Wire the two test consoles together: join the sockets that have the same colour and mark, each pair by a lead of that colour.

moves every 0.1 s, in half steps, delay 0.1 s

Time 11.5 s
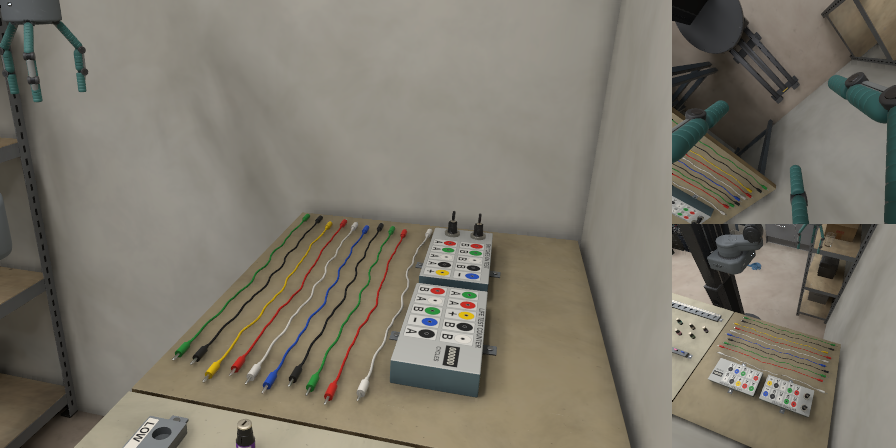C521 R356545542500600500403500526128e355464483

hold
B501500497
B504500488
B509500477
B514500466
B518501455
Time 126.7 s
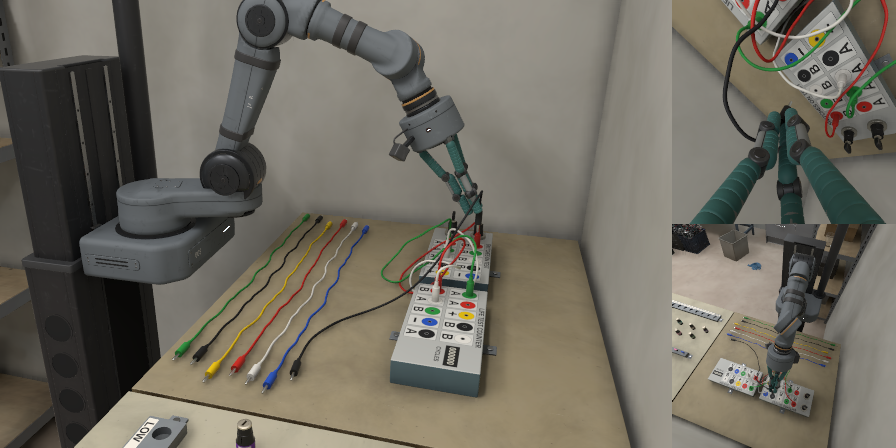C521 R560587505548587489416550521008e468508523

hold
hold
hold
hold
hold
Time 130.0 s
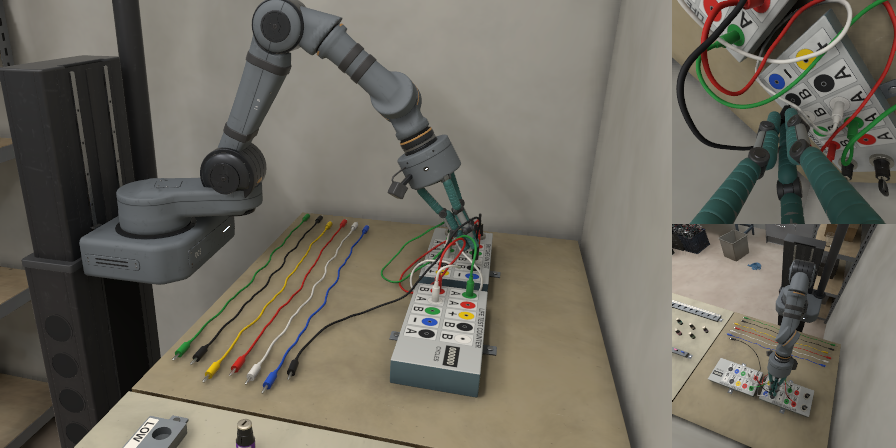C521 R560605505548587487416550520008e475510523

R500508500
hold
R500504500
hold
hold
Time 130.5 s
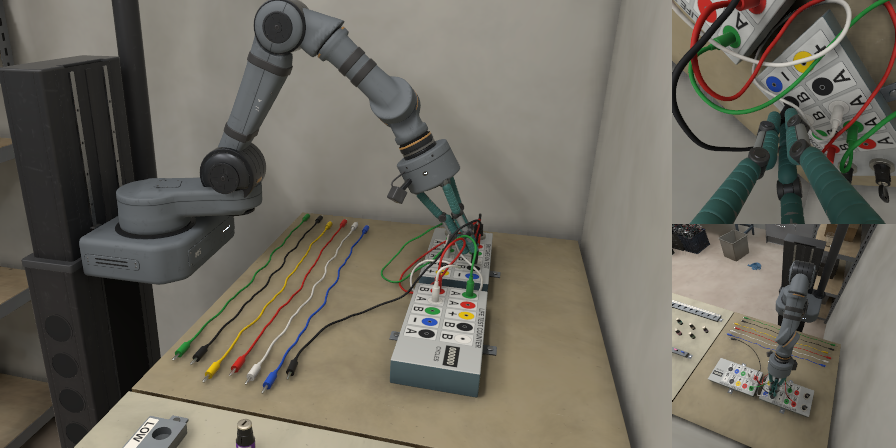C521 R560606505549586487416550520008e475511523

hold
R500510500
R500518500
R500524500
R500526500
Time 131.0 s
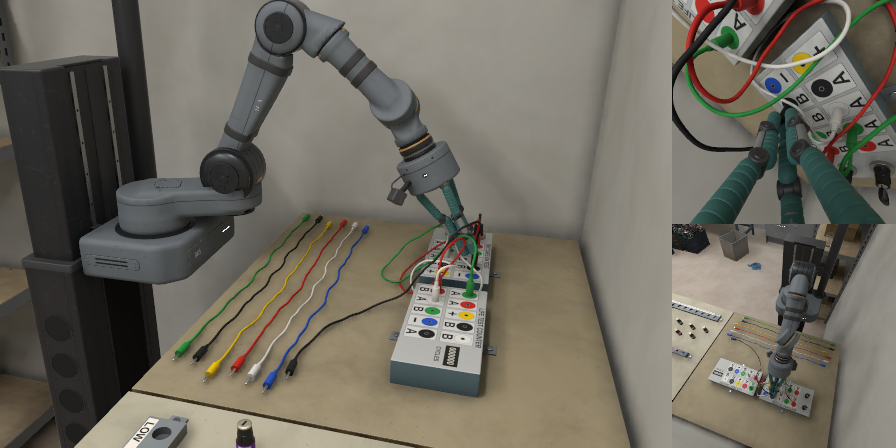C521 R560608505549586487416550520008e476511523

R500530500
R500530500
R500528500
hold
R502520499
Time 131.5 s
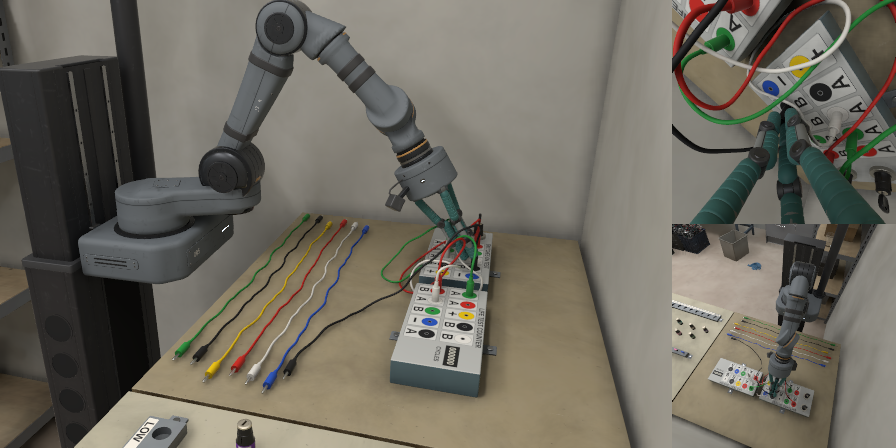C521 R560609505551585487417553520008e477511523

R502514499
R500506500
R500500500
Re501502506
hold
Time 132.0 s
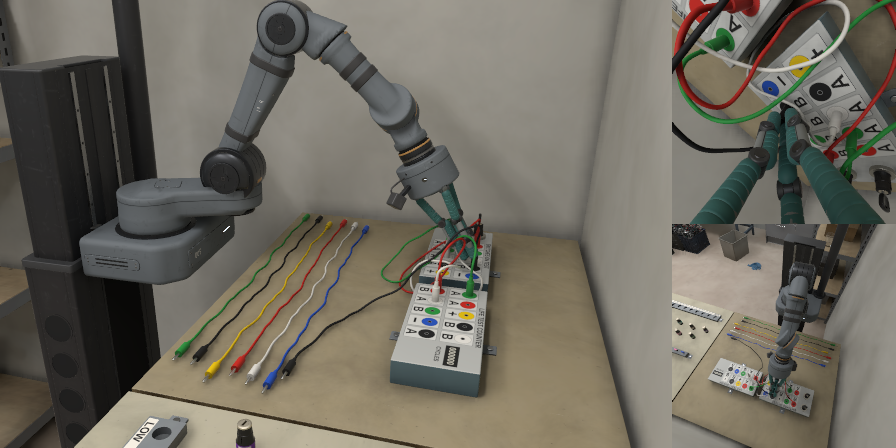C521 R560609505549586487416550520008e476511523

hold
hold
hold
hold
hold
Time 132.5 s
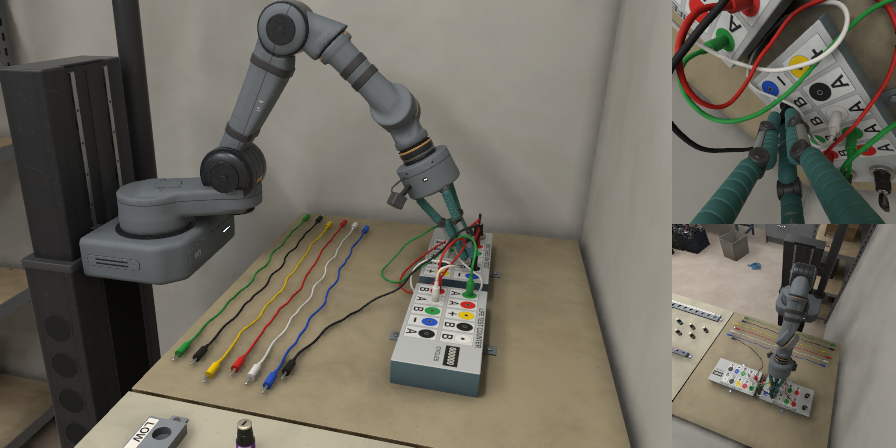C521 R560609505548587487416550520008e477512524

hold
hold
R502500499500500500510
R502500499500500500506
hold
hold
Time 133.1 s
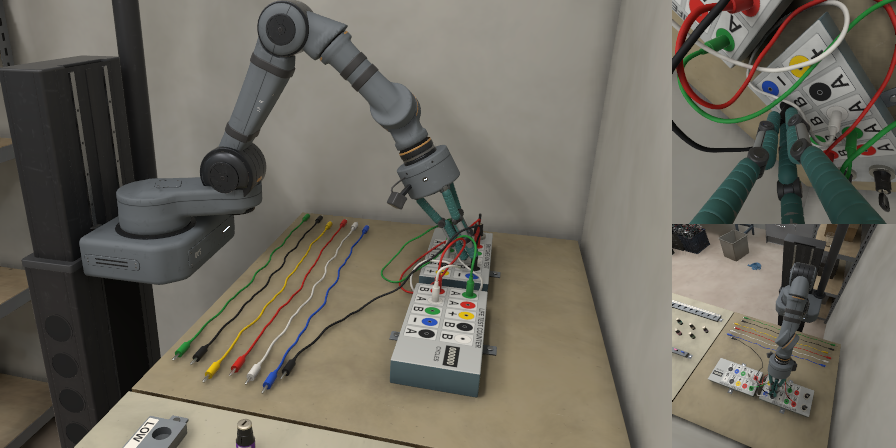C521 R560609505548587487416550520012e477512524

hold
hold
R494488501
R485472502
R471448501498498504500
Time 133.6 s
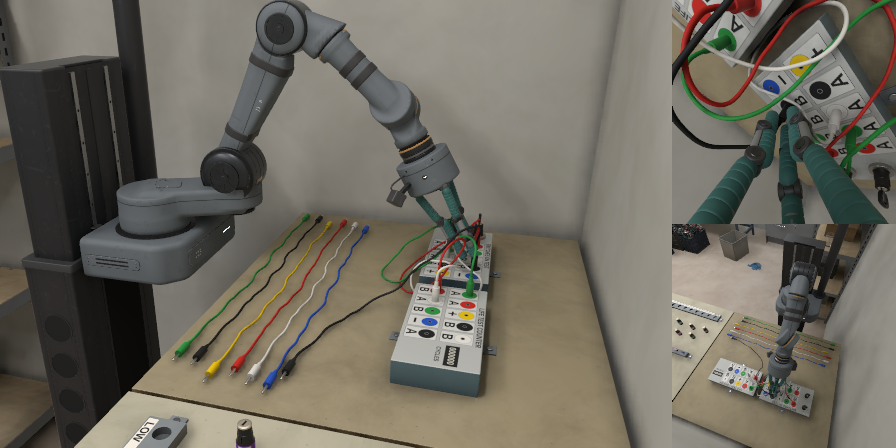C521 R559607505548587487416550520014e476511524

R457434495495492510500
R443442476487482522500
R431460455479474536500
R428472443477470544500
R430476442477468544500
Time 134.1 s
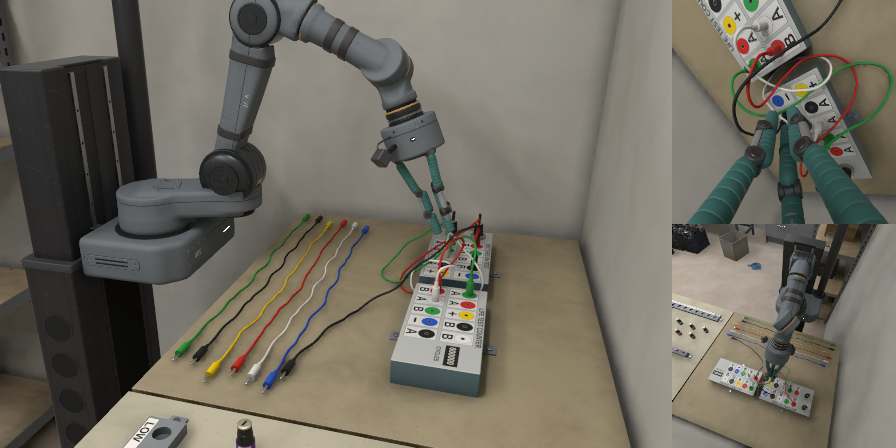C521 R545593499533593483406534502014e465507523

R430482442477468544500
R431484444476468545500
R431490444476468545500
R431496444475468543500
R431504444475468543500
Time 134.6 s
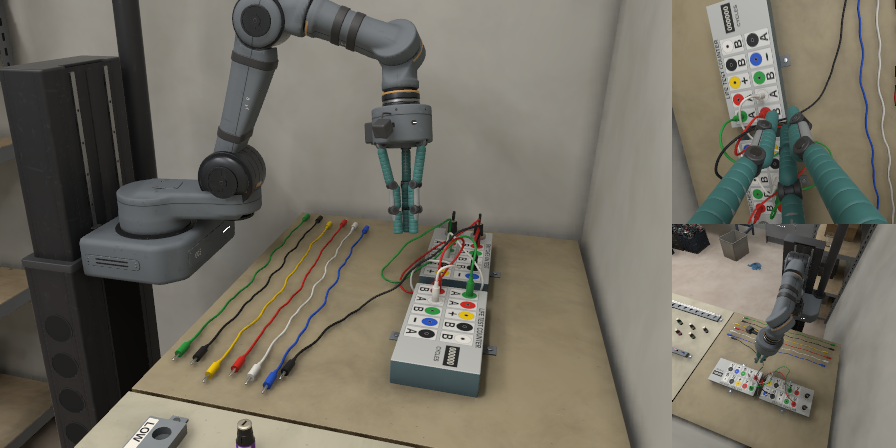C521 R526589483503595468405492469014e467508518

R432512445476468545500
R432522445476468545500
R432530445476468545500
R432538445476468545500
R433548447475468543500
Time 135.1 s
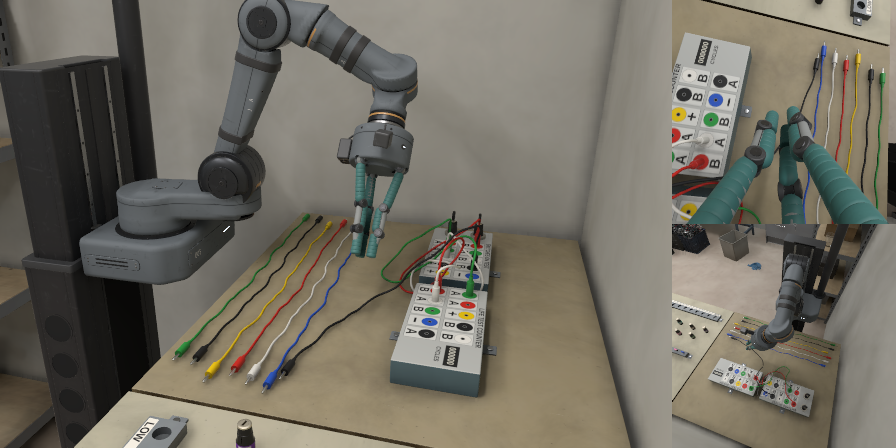C521 R507594468480581446430449450014e469509518

R433558447475468543500
R434566449476468542500
R439566453478468541500
R445562459482472536500
R459546471488480526500
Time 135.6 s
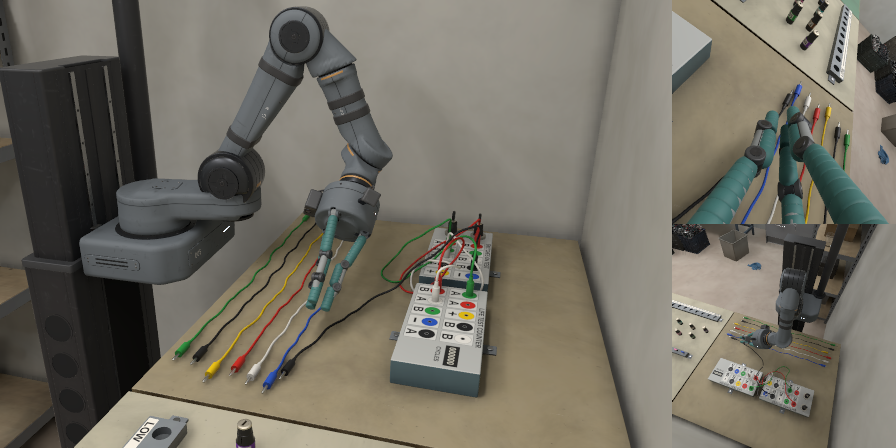C521 R490610454472557423471418450014e482514516

R474530481493486516500
R488514491496492509500
R495504499499498503500
hold
hold
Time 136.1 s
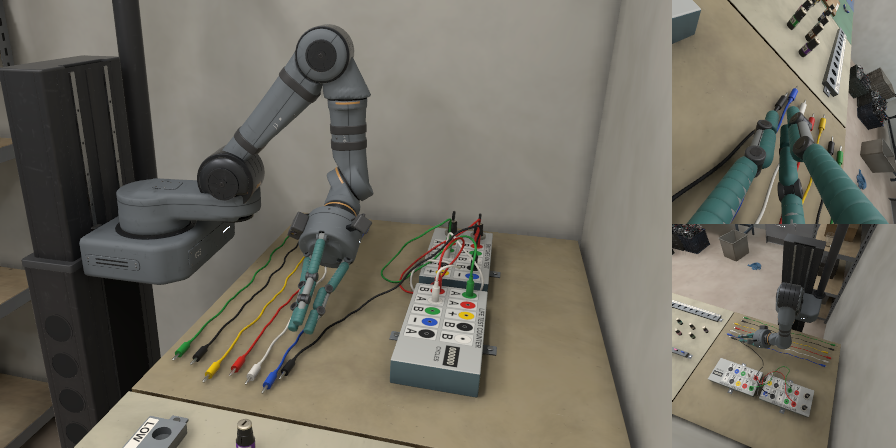C521 R485616451474549417485413453014e493521513

R498506489502502503500
R497514476503504510500
R494522464506504513500
R493528457507504515500
R493524465504502511500
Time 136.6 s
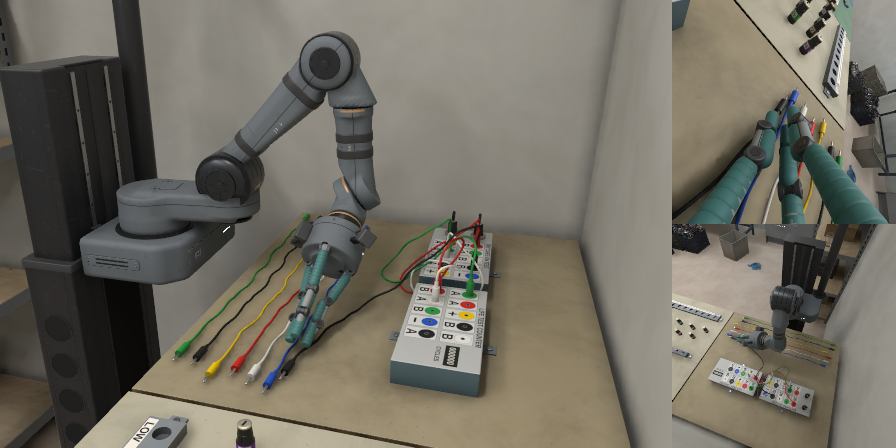C521 R484619445468550420490414451014e495524508

R494518478
R494510487
R496506489500500500500
R496506489
R495508491500500500486
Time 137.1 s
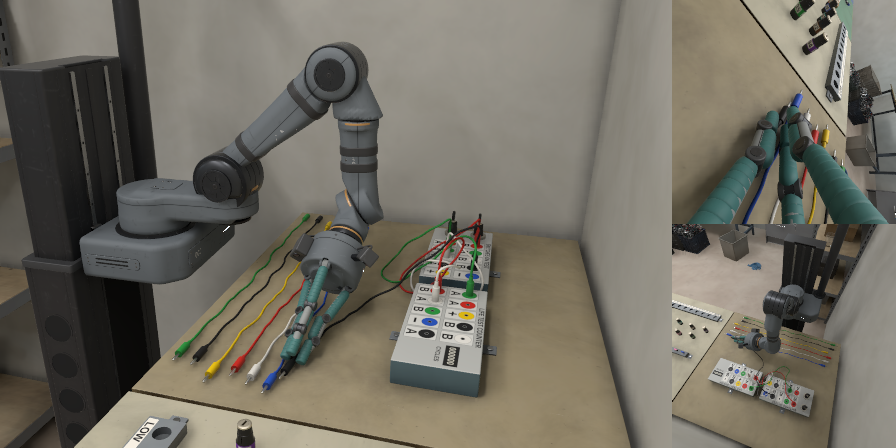C521 R483622440465550420493414450014e498528502

hold
hold
R496508493
hold
hold
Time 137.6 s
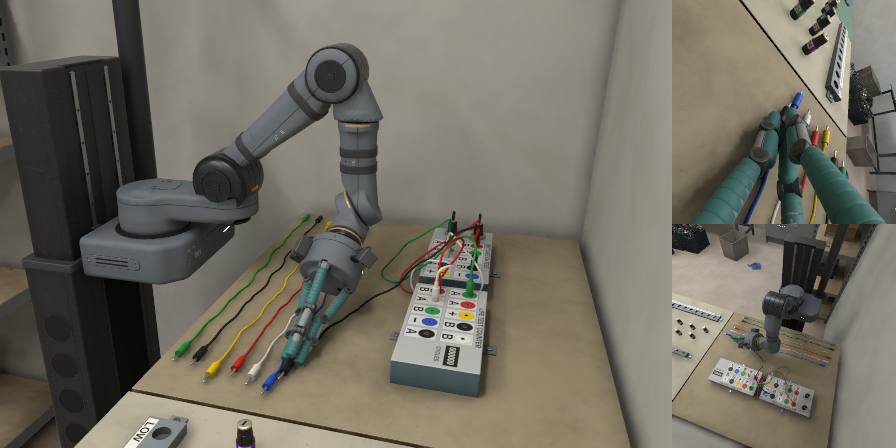C521 R483623440465549420492414450009e499528501

hold
hold
hold
hold
R500500493
R507494491
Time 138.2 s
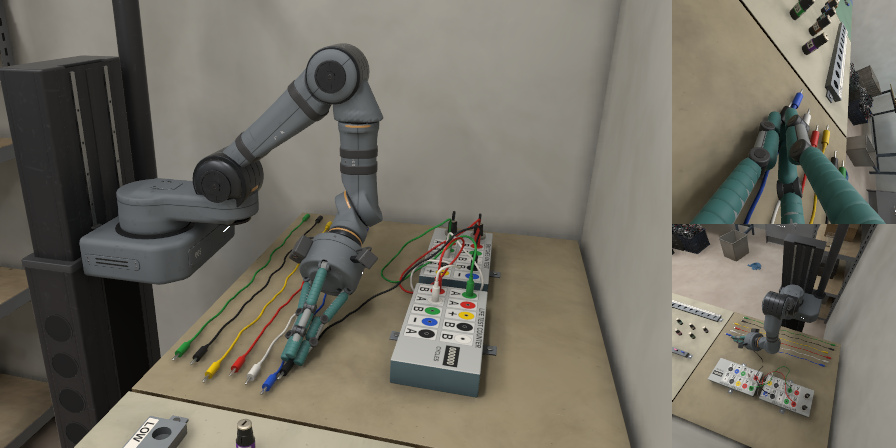C521 R483623440465549420492414450008e499528501

R511498491499500494500
R511506491496500489500
R509508495496500486500
R505508497496500486512
R502508496498498489500
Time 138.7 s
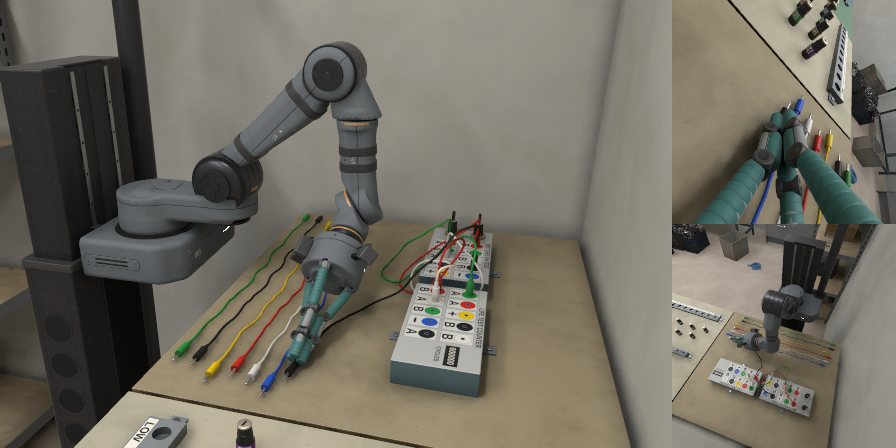C521 R484622438468549419487413452002e498527501

R503508498500498496500
R502508496
hold
R501510497
R501512497502500499486
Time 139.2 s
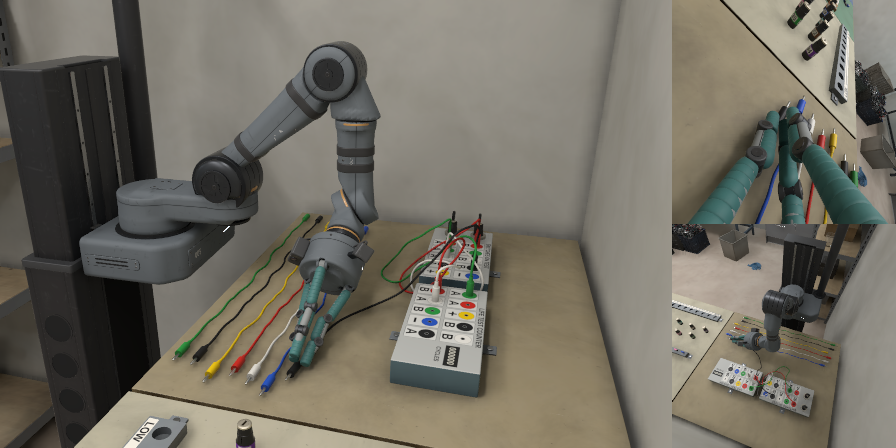C521 R484622438470549418483413454012e498527501

R502514496
R501514495
hold
hold
hold
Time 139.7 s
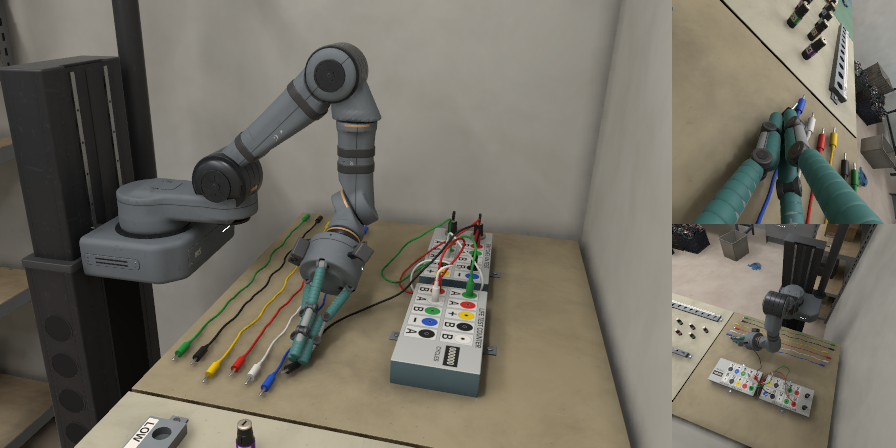C521 R484622439470549418483413455004e499528501

hold
R502512492504498500511
hold
hold
hold
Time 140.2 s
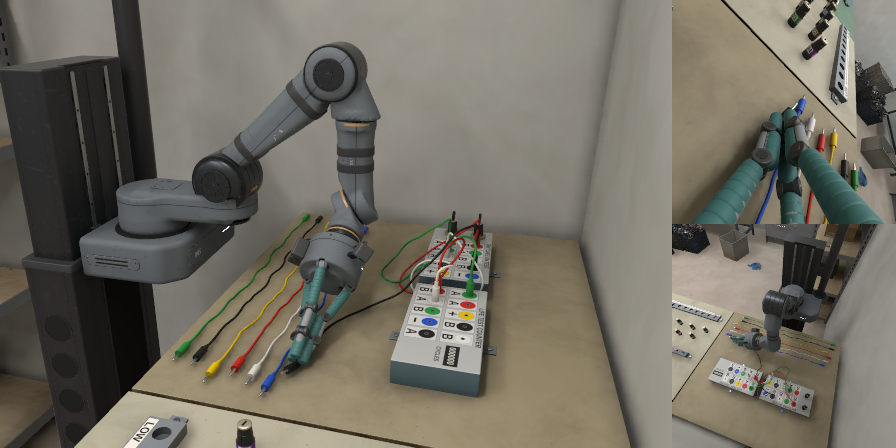C521 R484622439470549418483413454008e498528501

hold
R500504496
R502492499
R506480517
R513470546
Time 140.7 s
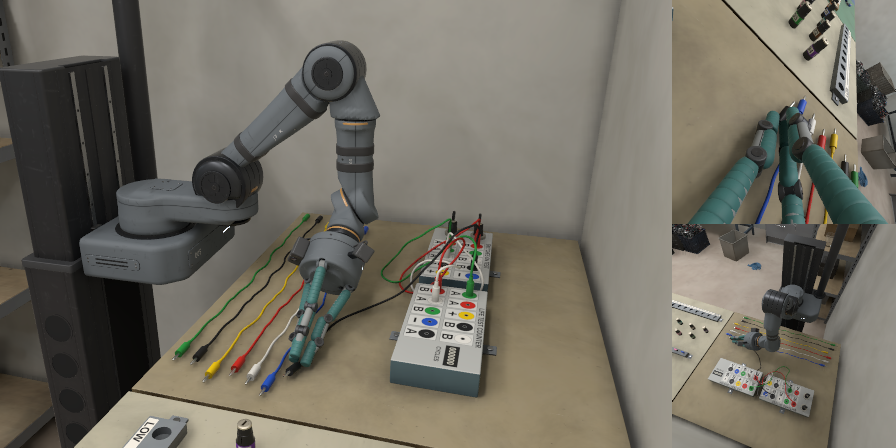C521 R485622438471550419483413453013e497526501

R517472555
R513482541
R505492520
R502498508
R501500502
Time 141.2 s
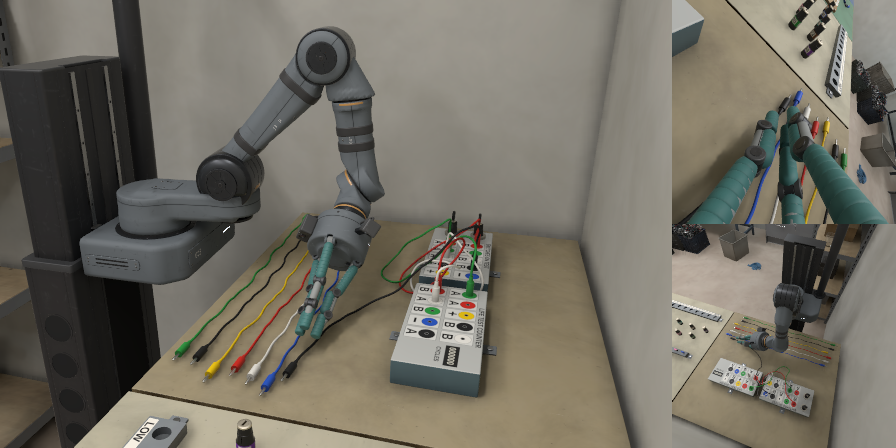C521 R488616448471550419483414453014e494522511

hold
hold
hold
R500500500
hold
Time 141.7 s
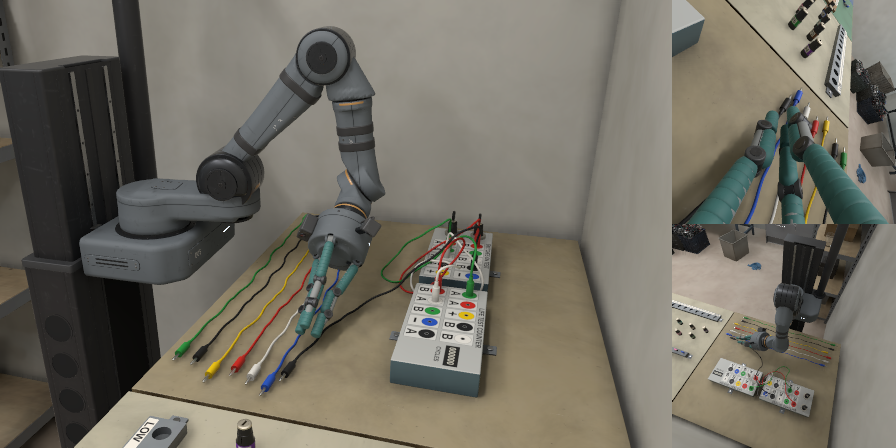C521 R488616449471550419483414453014e494522511

hold
hold
hold
hold
hold
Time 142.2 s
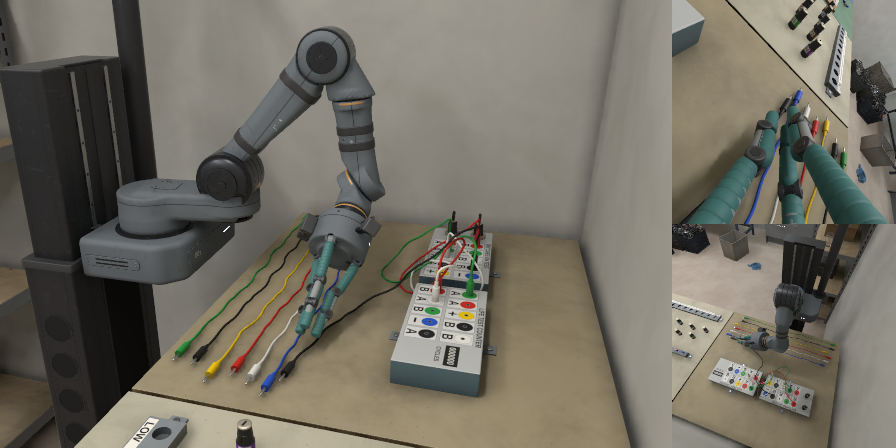C521 R488616449471550419483414453014e494522511

hold
R499500498
R495506491499500503500
R490512480501502506500
R485520467503502512500
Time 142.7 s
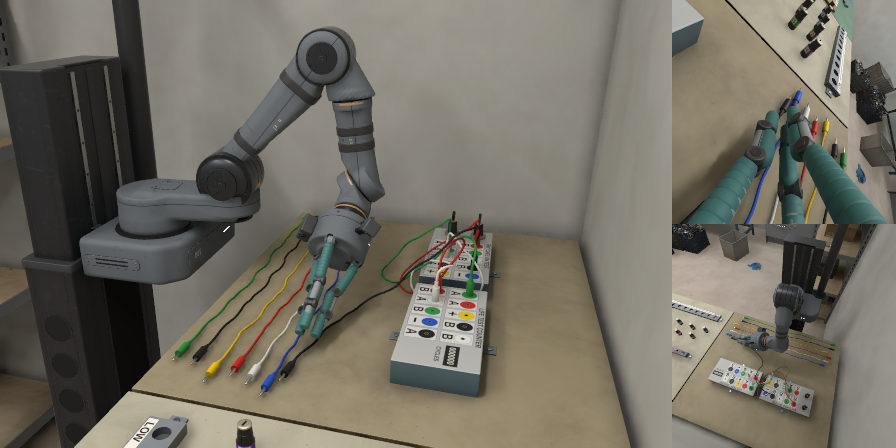C521 R487616448470550419484413453014e494522510

R480524459505502516500
R483524468
R490518480502500503500
R494510490
R498504492
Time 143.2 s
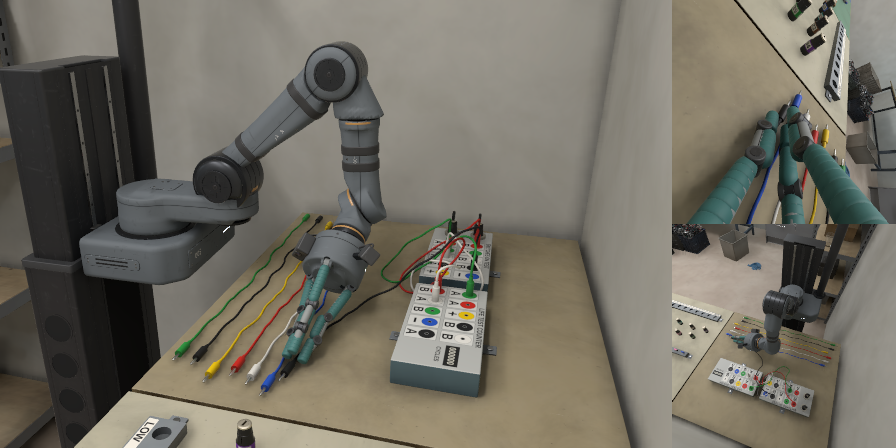C521 R483622440464549421491414451014e498528501

R498500492
R497502490
R496504493
R498506497500500500486
hold
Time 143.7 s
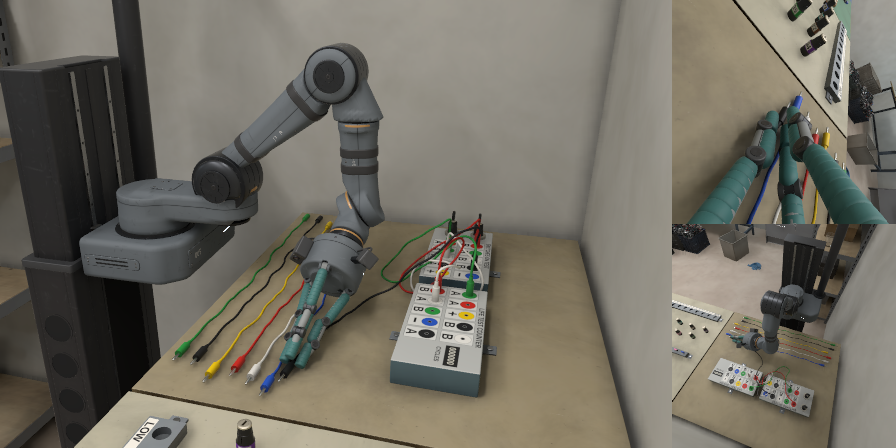C521 R483622438465549420491414451014e498528500

R498506497
R496506498
hold
hold
hold
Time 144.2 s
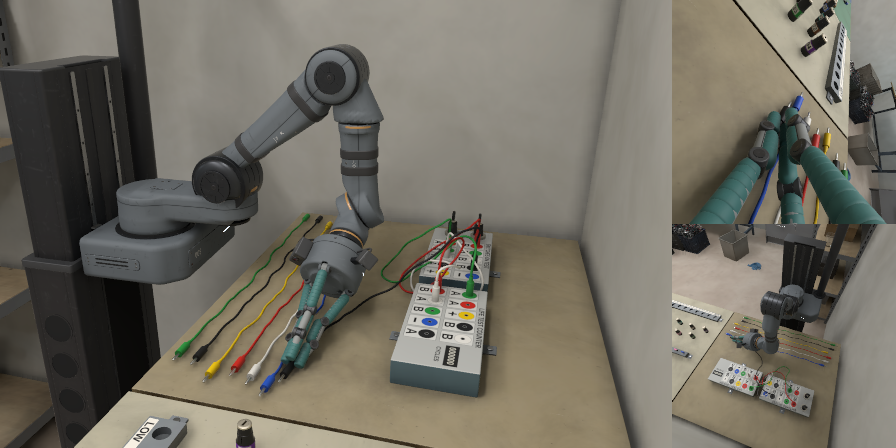C521 R483623438465549420490413451009e499528500

hold
hold
hold
R498492497
R504480495502498499500
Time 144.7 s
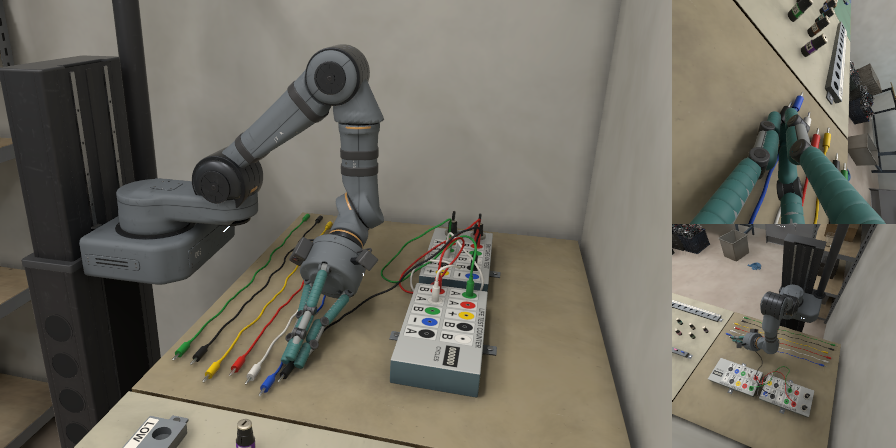C521 R483623438465549420491413451008e499528500

R518476491498488492500
R530484491494480487500
R529500494494482487500
R523514495497486490500
R512520497500492496500
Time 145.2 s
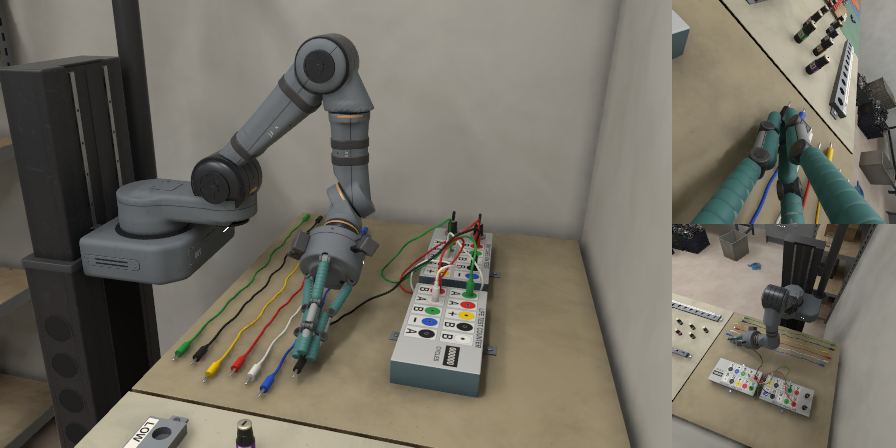C521 R488619436477549416489413452008e495524501

R503518501501496497510
R500512500500500500506
R500504500500500500500
hold
R500500500
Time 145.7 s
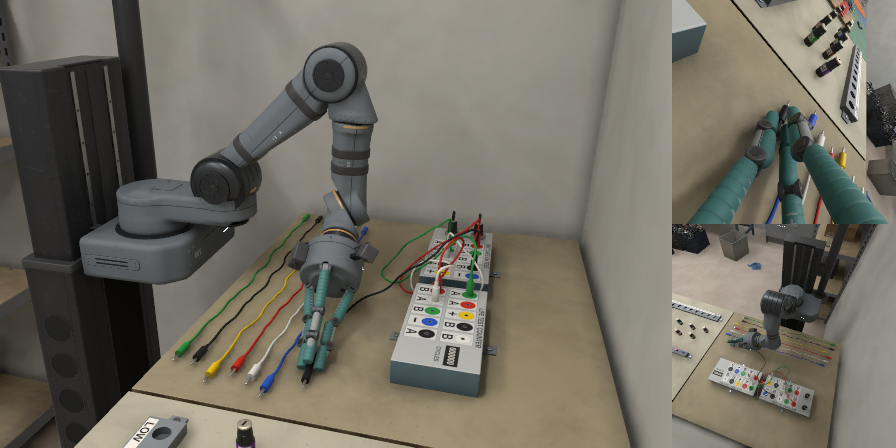C521 R489623436482549415489413452014e498527500

R501490506
R504480514
R506474534
R507474550
R507480547
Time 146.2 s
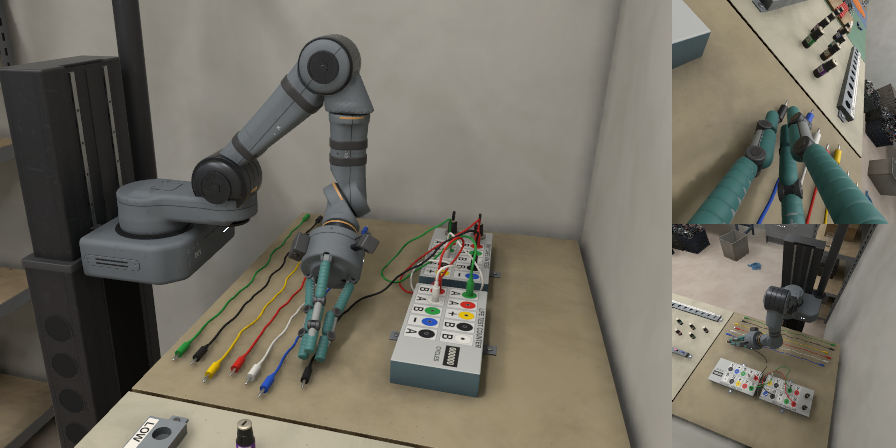C521 R490619439482550415489413452014e495524504

R505486532
R501494513
hold
hold
hold
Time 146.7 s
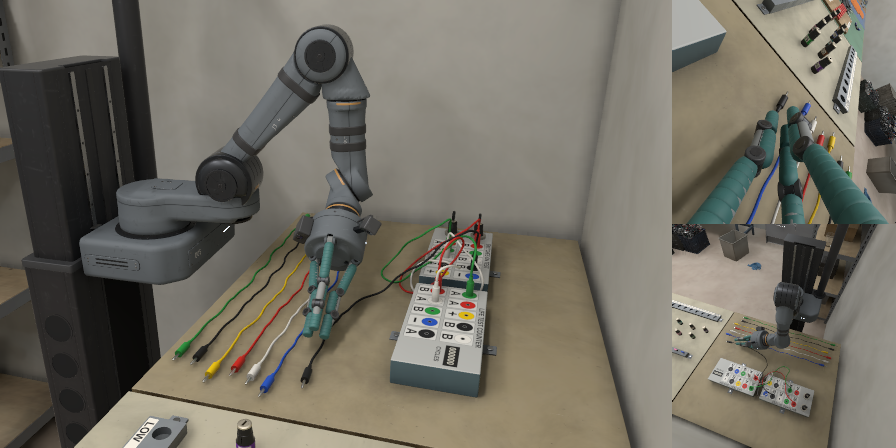C521 R491616447482549415489413452014e493521511

R498506489
R495512477500498500500
R493520465501494502500e505514474
R490526457503492501500e503520463
R491526466e503522466
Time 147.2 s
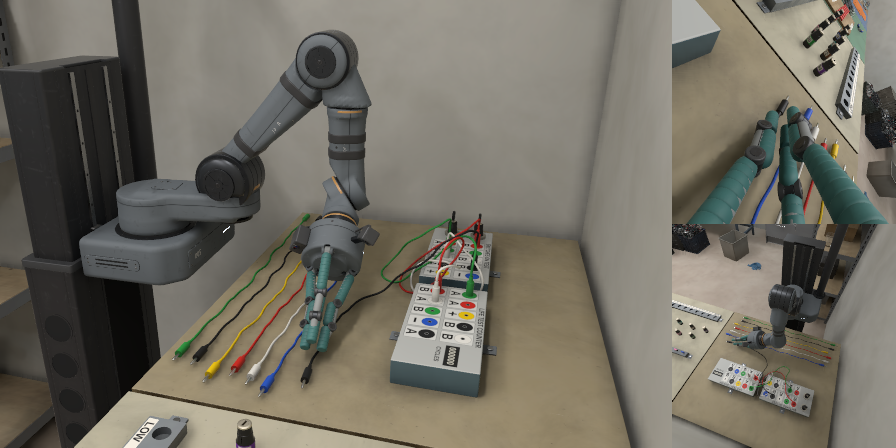C521 R490619441484550415491413451014e494523507

R494522475e505518474
R498512485
R499506487
R497506488
R499508491500500500486
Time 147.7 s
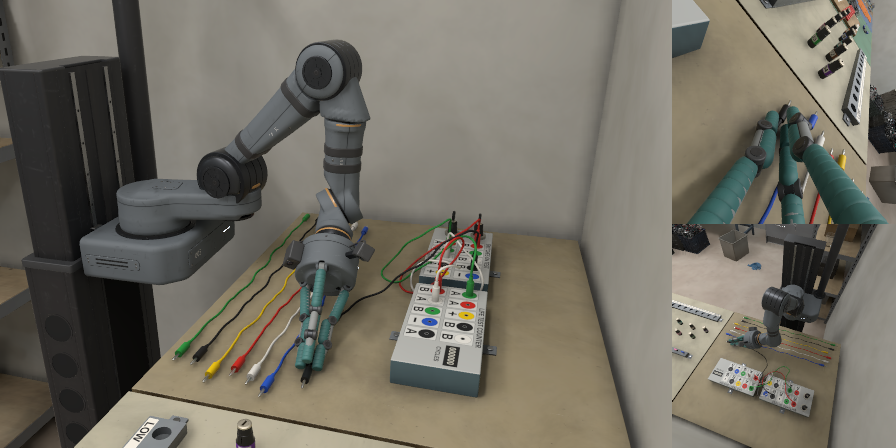C521 R488623436485550415491414450014e495527501

hold
R500508493500498500500
hold
hold
hold
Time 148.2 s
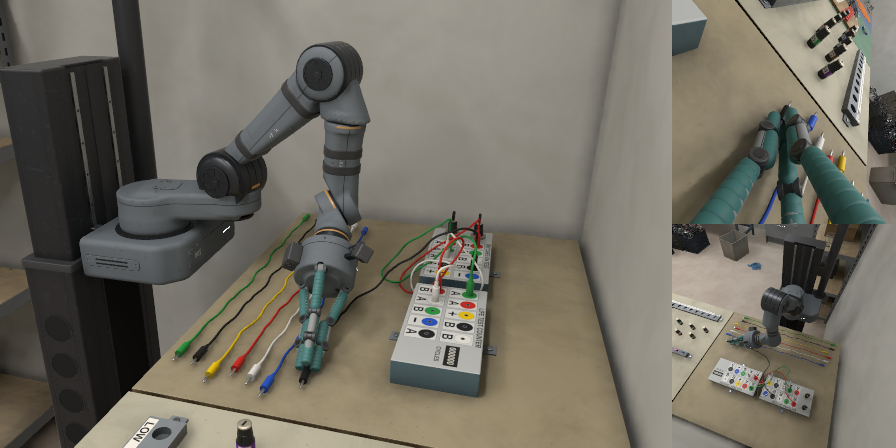C521 R488623435485550415492413451009e495527500

R501506495
hold
hold
hold
hold
hold
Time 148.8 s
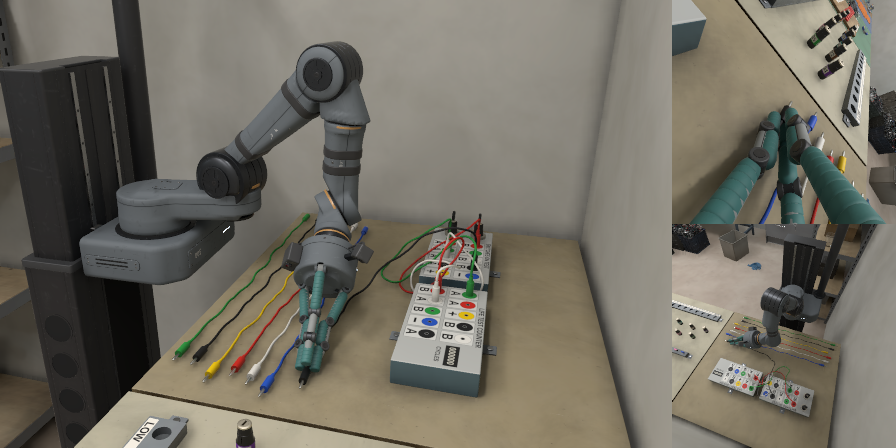C521 R488623435485550415492413451009e495527500

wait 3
R502492496503504493500
R501472495507510489500
R498440497511520479500e418434531
R501416502515528470500e394426550
R513410506515532463500
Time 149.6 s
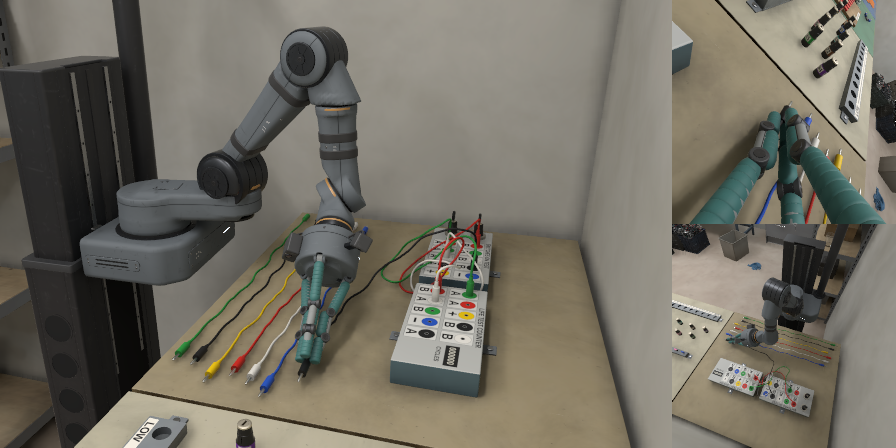C521 R488617434483555418480417448009e486519503

R526420505517534459500
R536434506520536460500
R544444511520536460500
R550456517520536460500
R555464518522536459500
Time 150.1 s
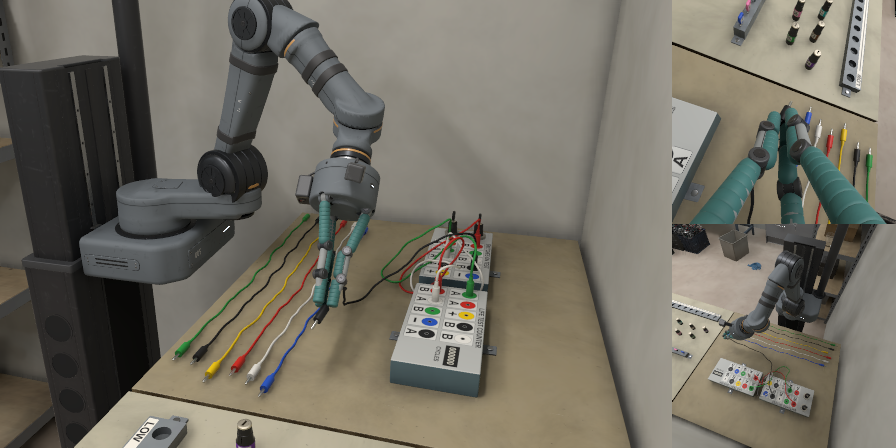C521 R496596437484575436436442449009e466509511

R561472519522538459500
R565480519522538459500
R566484521519536458500
R566484521519536458500
R567482523521536457500
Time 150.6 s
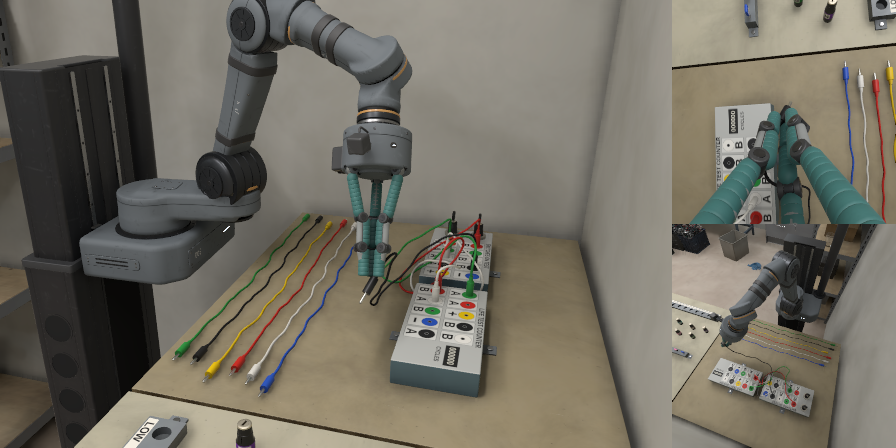C521 R513588442497589455406482470009e467509507

R569484521522536459500
R568484520522536459500
R569484521521536457500
R567488523521536457500
R565494522522536459500
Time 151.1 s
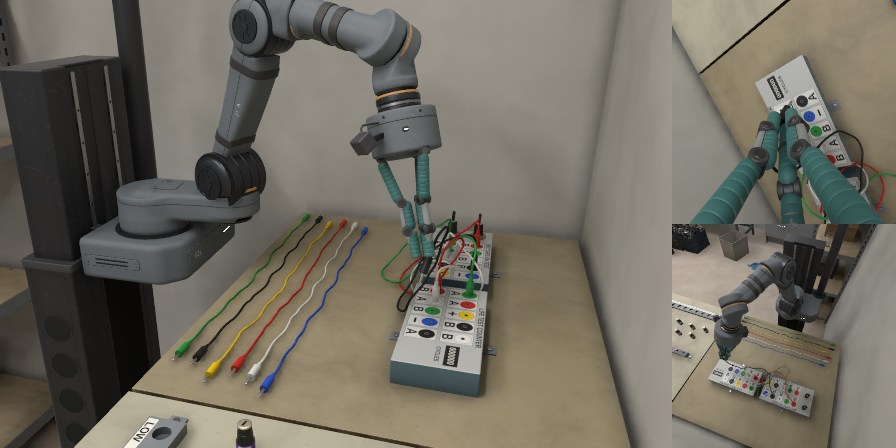C521 R532583448521593470403523504009e468510504

R556508520518534461500
R544522515516532465500
R525528511512524474500
R510530505510514485500
R501522502505506492500
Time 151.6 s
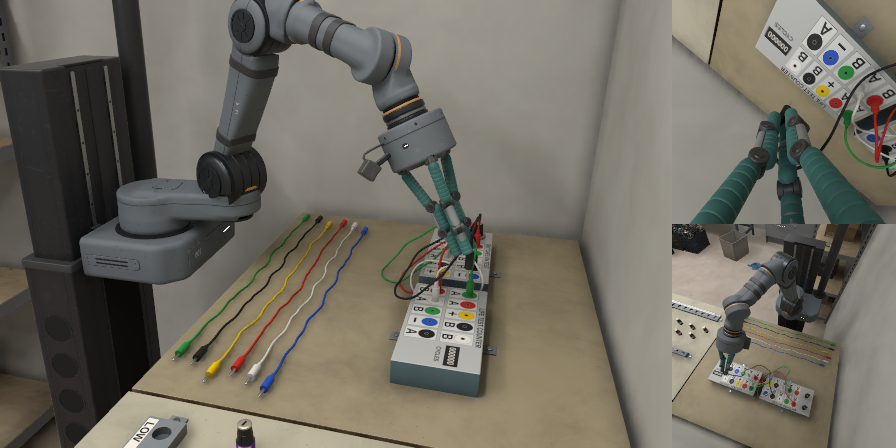C521 R546585452543587475421550536008e467509506

hold
hold
hold
hold
hold
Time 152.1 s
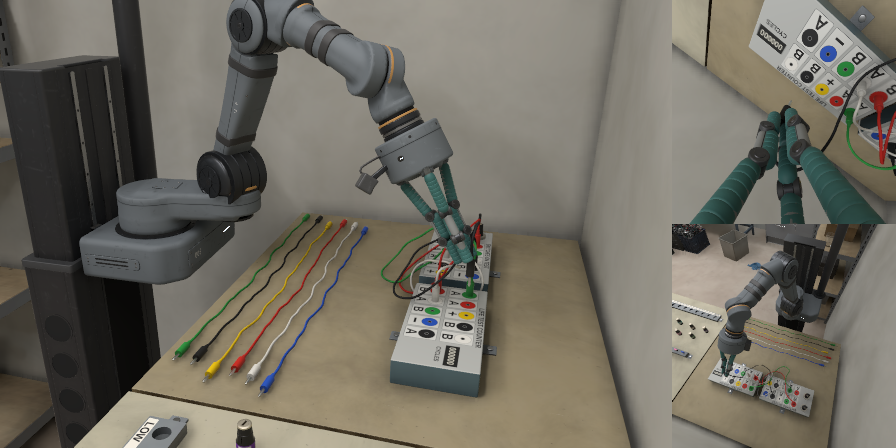C521 R546587452546586476424552539008e467509506

R500500500
hold
hold
hold
hold
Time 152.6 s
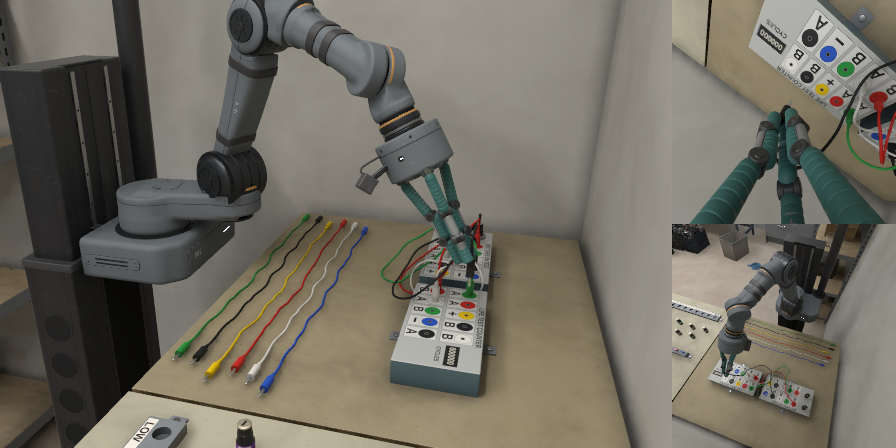C521 R546587452545586476424552539008e467509505

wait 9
R500512500
R501526502502500499500
R501544502
R501554502502500499500
R499548503503500498500
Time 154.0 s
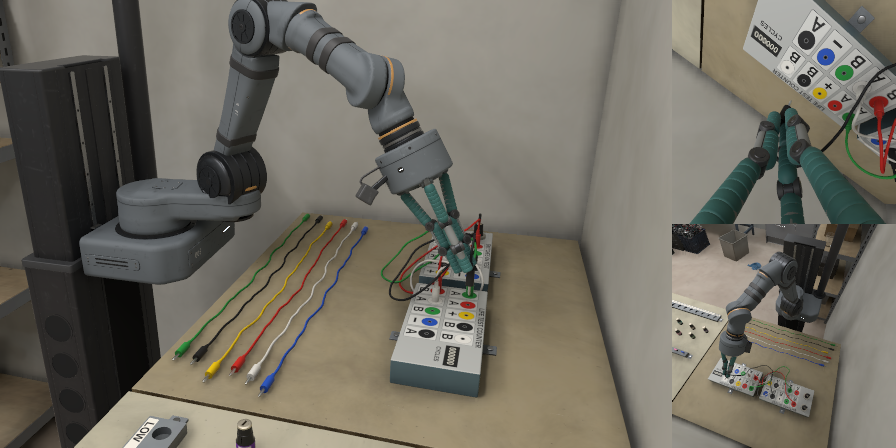C521 R546593452546586476424552540008e468510504

R500532500
R500514500
hold
hold
R500500500
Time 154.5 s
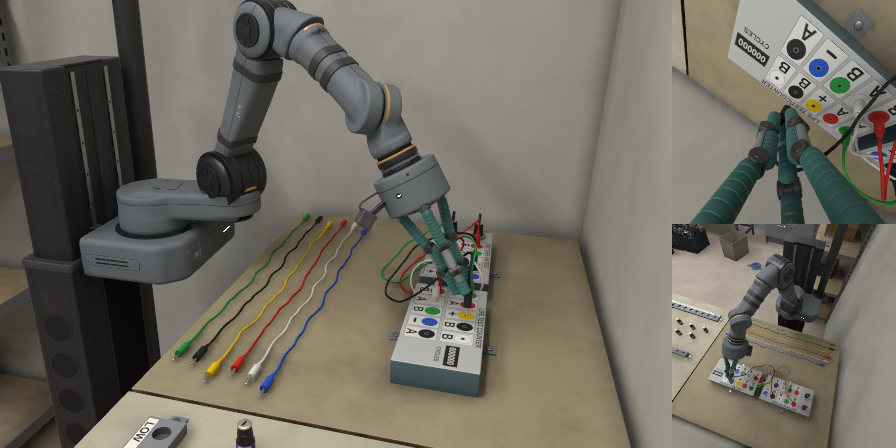C521 R546600453546586477424552540008e470511502

hold
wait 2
R499510498
R499520498
R500524500501500502500
R498522501
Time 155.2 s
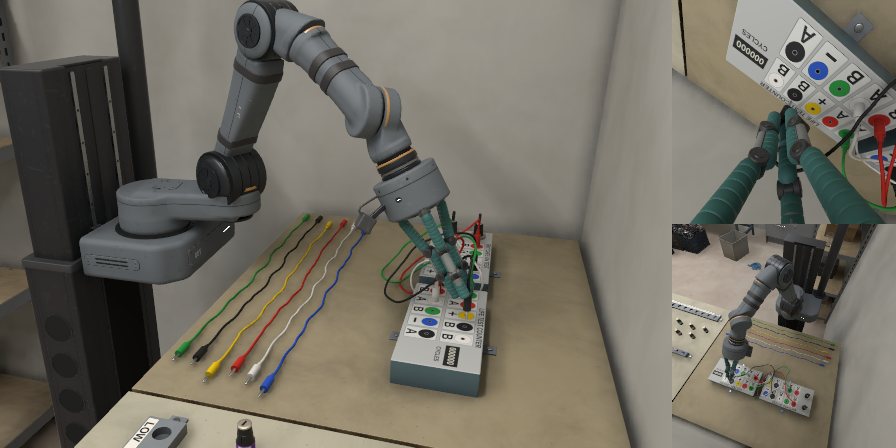C521 R546602452546586477424552540008e471511501

R498518501
R500514500
hold
hold
hold
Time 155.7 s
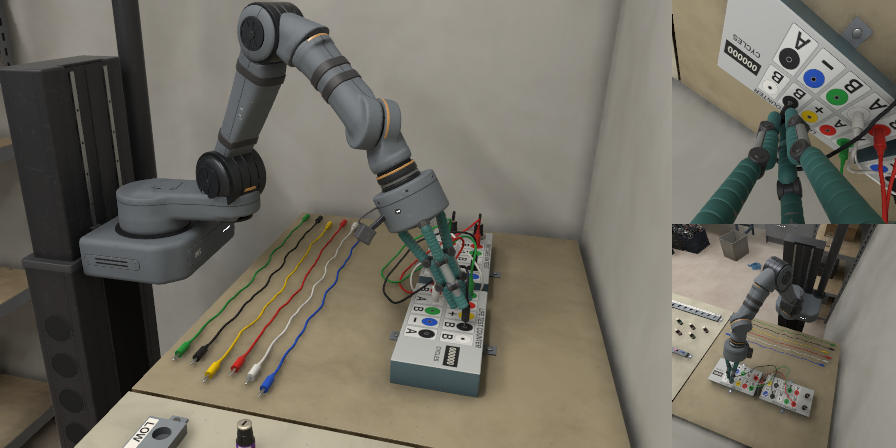C521 R546606453546586478424551541008e472512500

hold
R500510500
R500518500
R500524500
R500528500
R500530500
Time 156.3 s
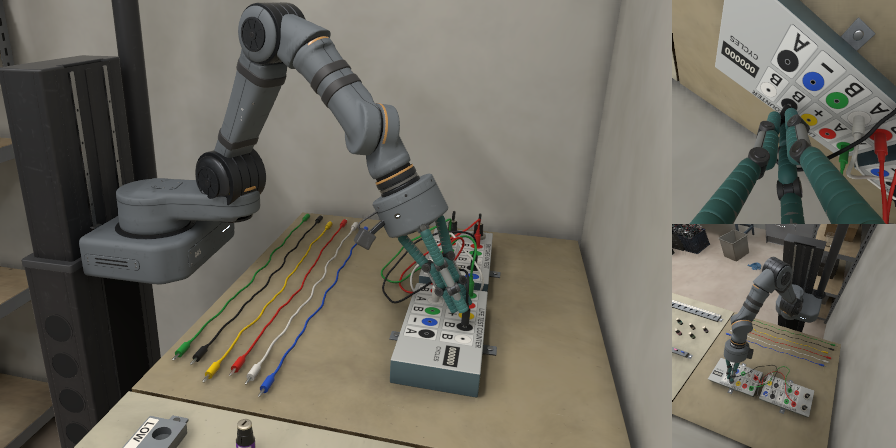C521 R546608452547585477425552540008e473512500

R500534500
hold
hold
R500520500
R500512500
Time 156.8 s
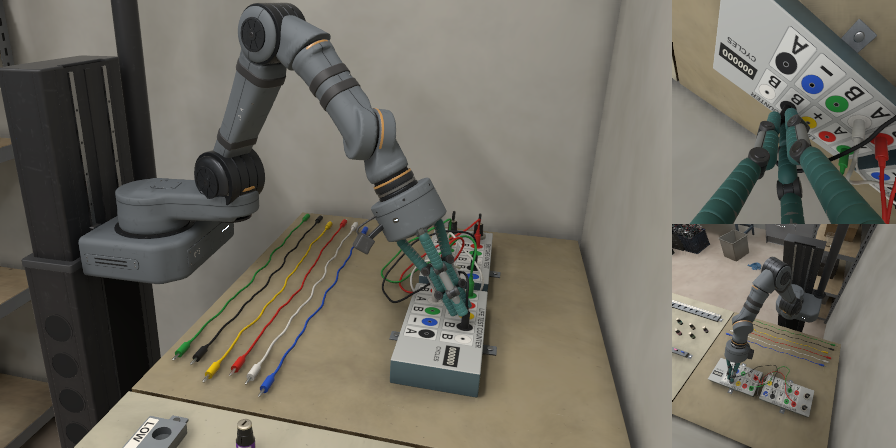C521 R546609452548585477425553540008e473513499

R500504500
R500498500
hold
hold
hold
hold
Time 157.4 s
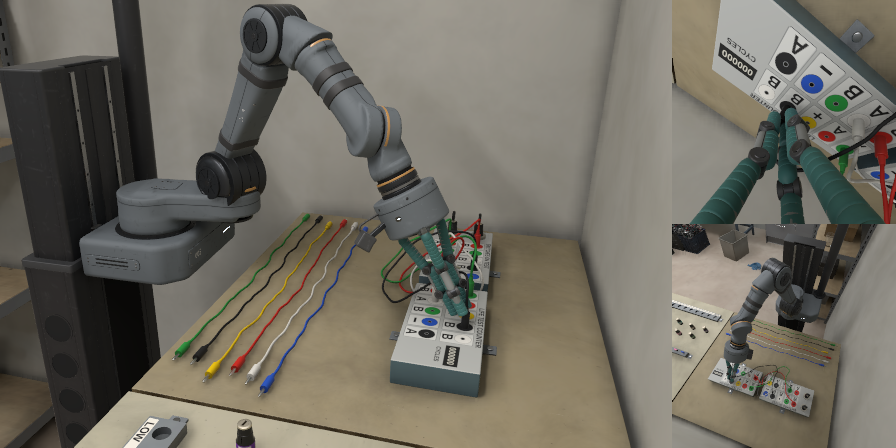C521 R546609452546586478424551541008e473513499

R500496500
hold
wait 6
R501496502499500498510
R501496502499500498506
hold
